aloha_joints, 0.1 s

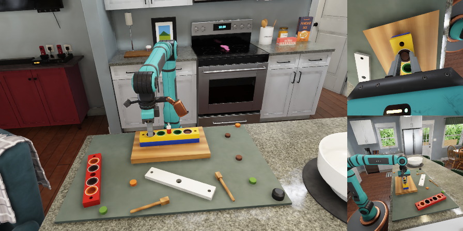R joints -7 -5 100 0 86 -101, 598 66 95, 0 0 -100, -95 -31 0, 23. Base. Camera 1345 391 610, -84 -25 -48, -25 97 -5
[-0.123, -0.095, 1.739, -0.002, 1.495, -1.759, 0.21, 0.000, 0.000, 0.000]

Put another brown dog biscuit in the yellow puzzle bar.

[-0.121, -0.097, 1.742, 0.004, 1.490, -1.762, 0.29, 0.000, 0.000, 0.000]
